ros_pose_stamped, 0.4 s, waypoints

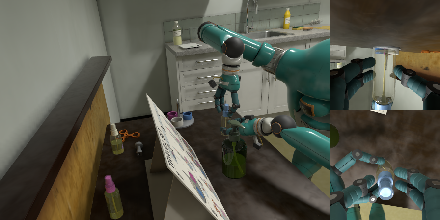R 403 -204 142, 8 -7 -99, -12 -99 6, 32, tips 0 -25 146, 12 23 147, -12 24 147. L 401 -199 73, 5 -94 -35, 100 5 1, 28, tips 0 23 144, 12 -23 146, -12 -23 146. Base. Camera 1008 403 527, -45 -80 -39, -84 53 -11
right_pose: {position: {x: 0.4034, y: -0.2043, z: 0.1417}, orientation: {x: 0.997, y: -0.061, z: 0.042, w: 0.034}}
right_gripper: {position: 0.0316}
right_thumb: {thumb_x: 0.0000, thumb_y: -0.0251, thumb_z: 0.1456}
right_index: {index_x: 0.0115, index_y: 0.0233, index_z: 0.1466}
right_middle: {middle_x: -0.0115, middle_y: 0.0238, middle_z: 0.1466}
left_pose: {position: {x: 0.4005, y: -0.1991, z: 0.0731}, orientation: {x: 0.567, y: 0.594, z: -0.391, w: 0.416}}
left_gripper: {position: 0.0283}
left_thumb: {thumb_x: 0.0000, thumb_y: 0.0227, thumb_z: 0.1444}
left_index: {index_x: 0.0115, index_y: -0.0227, index_z: 0.1460}
left_middle: {middle_x: -0.0115, middle_y: -0.0227, middle_z: 0.1463}
base: {forward: 0.0000, left: 0.0000, turn_left: 0.000}

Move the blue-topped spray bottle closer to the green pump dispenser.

right_pose: {position: {x: 0.4055, y: -0.2062, z: 0.1408}, orientation: {x: 0.871, y: -0.488, z: 0.041, w: 0.036}}
right_gripper: {position: 0.0317}
right_thumb: {thumb_x: 0.0000, thumb_y: -0.0256, thumb_z: 0.1456}
right_index: {index_x: 0.0115, index_y: 0.0236, index_z: 0.1467}
right_middle: {middle_x: -0.0115, middle_y: 0.0236, middle_z: 0.1465}
left_pose: {position: {x: 0.4006, y: -0.1993, z: 0.0734}, orientation: {x: 0.567, y: 0.594, z: -0.391, w: 0.416}}
left_gripper: {position: 0.0137}
left_thumb: {thumb_x: 0.0000, thumb_y: -0.0070, thumb_z: 0.1301}
left_index: {index_x: 0.0115, index_y: 0.0029, index_z: 0.1360}
left_middle: {middle_x: -0.0115, middle_y: 0.0032, middle_z: 0.1363}
